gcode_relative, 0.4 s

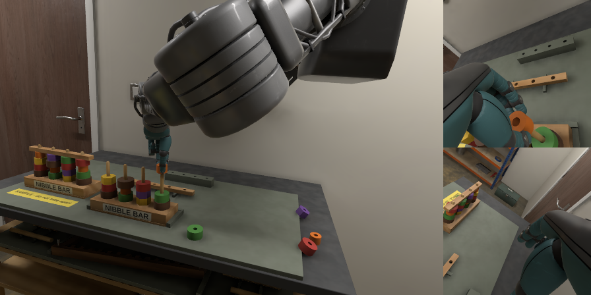R 483 -147 403, 0 0 -100, 100 0 0, 96, tips 15 -12 123, 21 106 124, 4 106 125, -13 107 122. L 418 123 173, -2 -1 -100, -49 87 0, 22, tips 15 -27 124, 24 -64 125, 6 -65 125, -10 -43 56. Base. Camera 94 735 400, 24 -94 -23, -96 -26 7

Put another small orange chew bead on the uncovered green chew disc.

T2 G91 G1 X-1.0 Y1.5 Z-47.7 A0.0 B0.0 C0.0 S7.4
T2 M100 (thumb) -0.9 5.3 2.1
T2 M100 (index) -0.3 -3.2 1.0
T2 M100 (middle) 0.4 -3.0 1.9
